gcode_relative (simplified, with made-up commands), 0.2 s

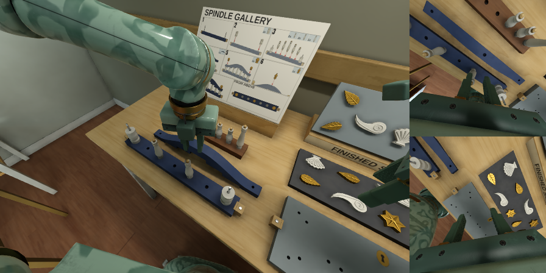R 349 -244 209, 1 0 -100, 75 -66 1, 56. L 409 96 142, -1 0 -100, 5 -100 0, 26. Base. Head 13 50. Camera 194 17 449, 63 14 -76, 22 -98 0

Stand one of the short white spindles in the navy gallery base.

T2 G91 G1 X42.5 Y-15.5 Z-1.7 A0.0 B0.1 C7.1 S42.4
